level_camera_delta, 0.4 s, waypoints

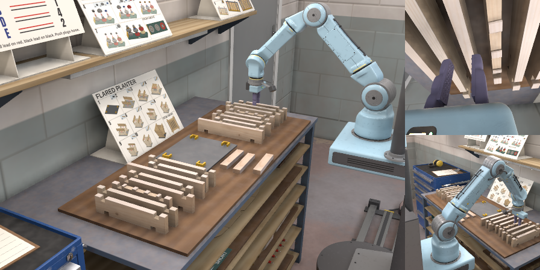R 244 685 2026, 0 100 0, -48 0 -88, 27. Base. Camera 795, 0 39 92, 100 0 0

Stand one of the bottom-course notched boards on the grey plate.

R481513465500500500500
